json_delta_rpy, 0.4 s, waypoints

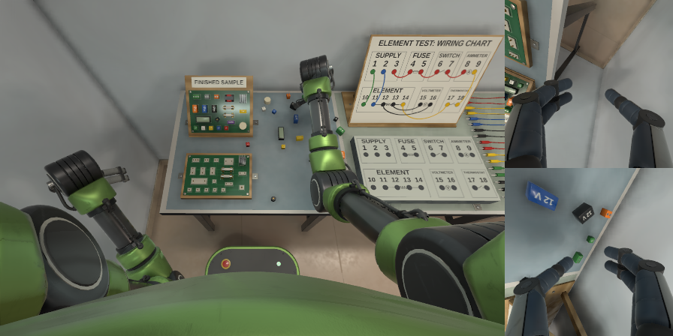R 719 -223 42, 64 -3 -77, 67 52 53, 45, tips 0 -32 145, 12 30 146, -12 31 146. L 355 419 90, 42 -3 -91, -33 93 -18, 48, tips 0 33 145, 12 -32 147, -12 -32 147. Base. Head 0 65. Camera 94 0 741, 42 0 -91, 0 -100 0

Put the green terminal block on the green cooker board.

{"right": {"position": {"x": 51.7, "y": -50.8, "z": -30.4}, "rotation": {"roll": -12.1, "pitch": 17.6, "yaw": 26.9}, "thumb": {"thumb_x": 0.0, "thumb_y": -0.9, "thumb_z": 0.1}, "index": {"index_x": 0.0, "index_y": 0.1, "index_z": -0.1}, "middle": {"middle_x": 0.0, "middle_y": -0.5, "middle_z": -0.1}}, "left": {"position": {"x": 0.0, "y": 0.6, "z": -0.2}, "rotation": {"roll": -0.3, "pitch": 0.2, "yaw": 0.3}, "thumb": {"thumb_x": 0.0, "thumb_y": 0.2, "thumb_z": 0.0}, "index": {"index_x": 0.0, "index_y": -0.3, "index_z": 0.1}, "middle": {"middle_x": 0.0, "middle_y": -0.3, "middle_z": 0.1}}, "base": {"forward": 0.1, "left": 0.3, "turn_left": 0.0}, "head": {"pan": 0.4, "tilt": -0.1}}
